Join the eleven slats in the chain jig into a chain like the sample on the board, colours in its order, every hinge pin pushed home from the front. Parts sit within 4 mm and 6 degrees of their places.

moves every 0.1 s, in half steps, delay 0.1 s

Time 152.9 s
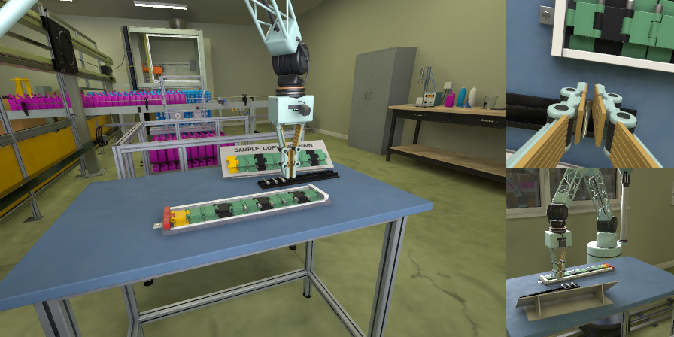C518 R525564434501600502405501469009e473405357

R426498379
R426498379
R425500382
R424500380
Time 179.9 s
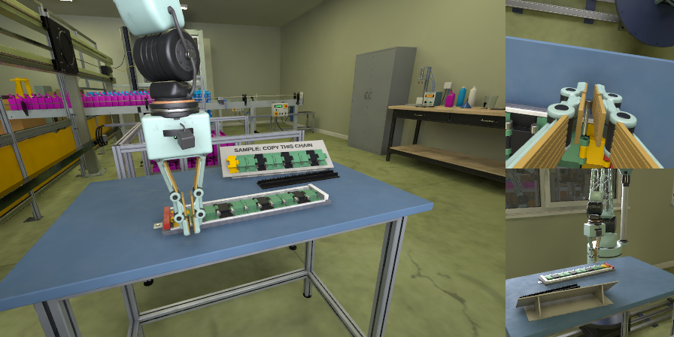C518 R463570368501600501405501469009e440378323

hold
hold
R497504503
R494508507
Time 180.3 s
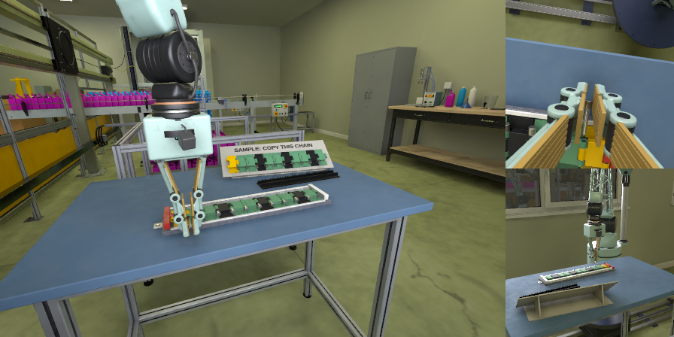C518 R463570368500600500405500469009e440378324

R494508511
R495504513
R494500518
R494500522
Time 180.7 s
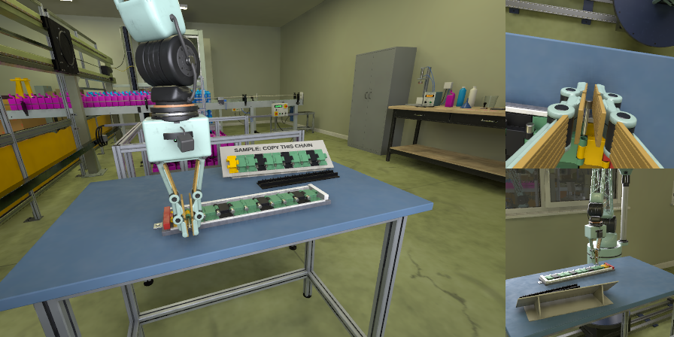C518 R461571370500600500405500469009e440379327

R490500528
R490502532
R489500535
R490500532
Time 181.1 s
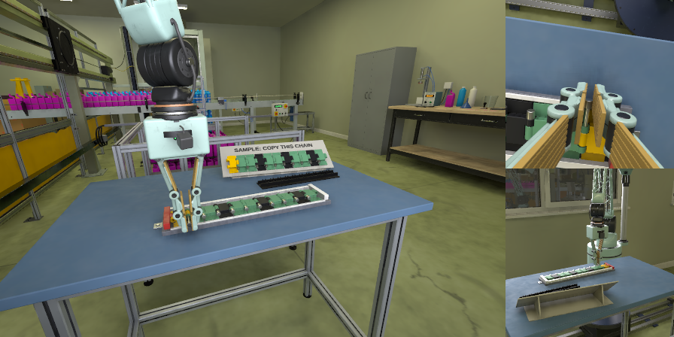C518 R460571375500600500405500469009e439380329

R491500525503500501500
R494500518
R497500508
hold
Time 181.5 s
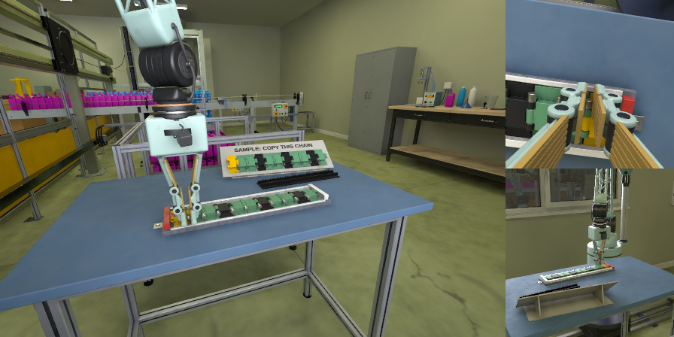C518 R458571381500600500405500469009e438381332

hold
R501500502500500500514
R500500500500500500507
hold
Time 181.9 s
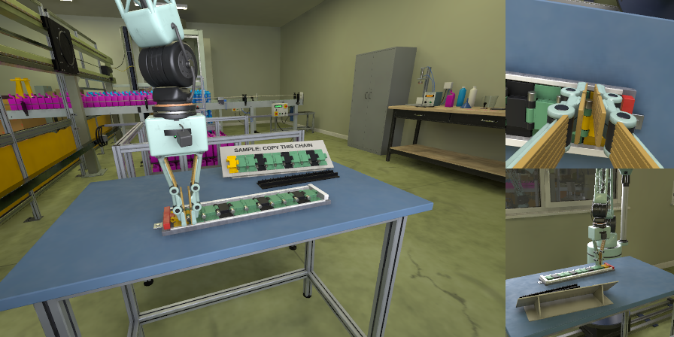C518 R458571381500600500405500469009e438381332

hold
hold
hold
hold
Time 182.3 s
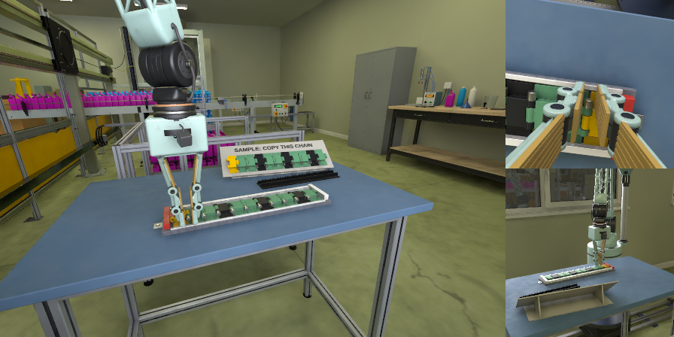C518 R458571381500600500405500469017e438381332

hold
R501476497
R503448497
R504412500
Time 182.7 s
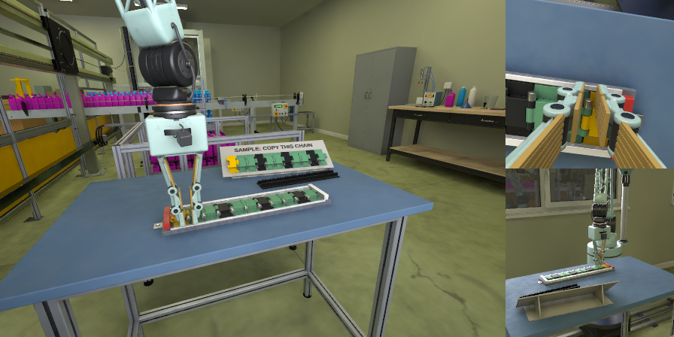C518 R458570381500600500405500469017e437381331

R511392511500500500540
R527380523498500501540
R547382535498500501540
R565402546498500501540
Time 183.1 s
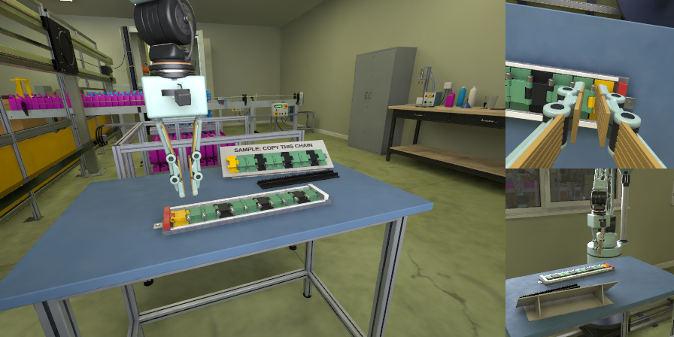C518 R460549382500600501405501469017e431374312

R573424550498500501540
R577458554497500499540
R576486553497500499540
R577502554499500498540
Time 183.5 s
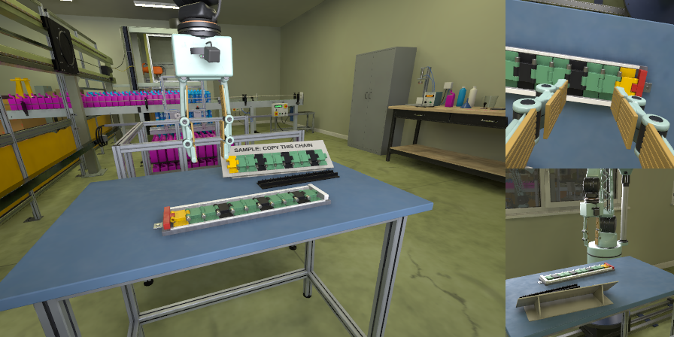C518 R474532392499600500405499469070e433373310

R576504553
R570502549
R557502539
R539502527
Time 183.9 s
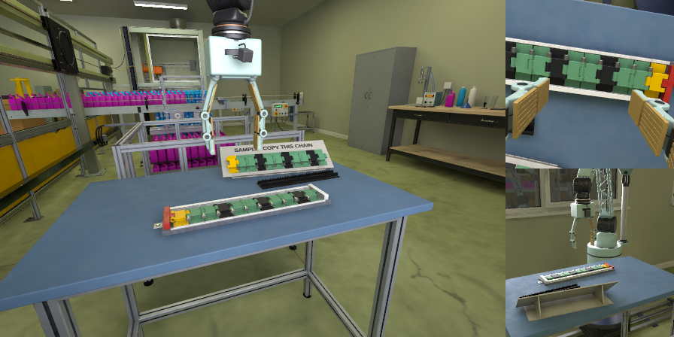C518 R489532403498600499405498469110e442378321

R521502515
R509500505
hold
hold
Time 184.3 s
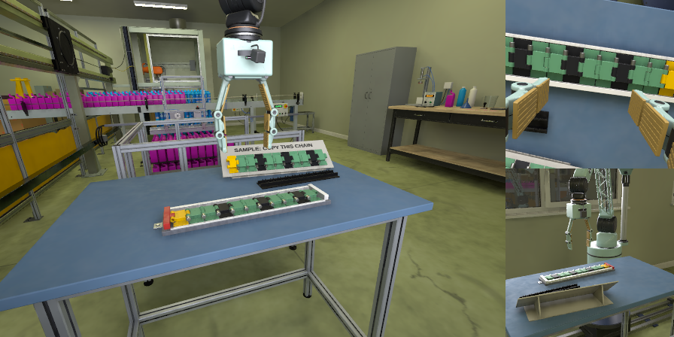C518 R495533406499600500405499469110e446380324

hold
hold
hold
hold
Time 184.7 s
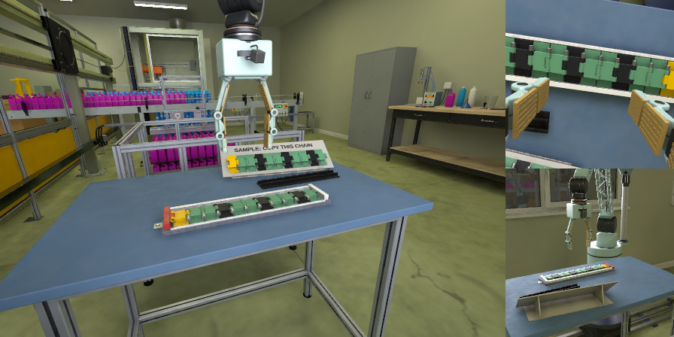C518 R495533406500600500405500469110e445379324

hold
hold
hold
hold
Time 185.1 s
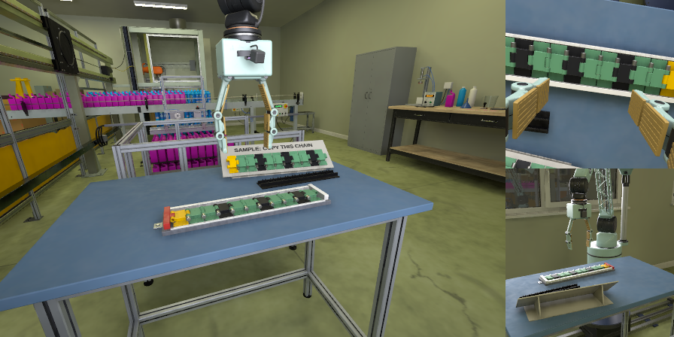C518 R495533406500600500405500469110e445379324

hold
hold
hold
hold
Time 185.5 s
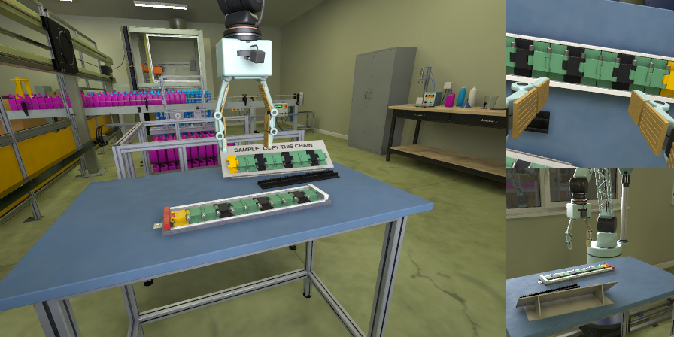C518 R495533406500600500405500469110e445379324

done
